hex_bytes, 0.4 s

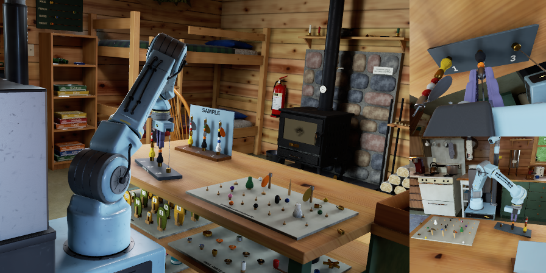R -146 331 1534, 1 100 0, 46 -1 -89, 13. Base. Camera 432, 1 19 98, 100 -6 0

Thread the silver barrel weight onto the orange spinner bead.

8018007FB8008008009BB800800800
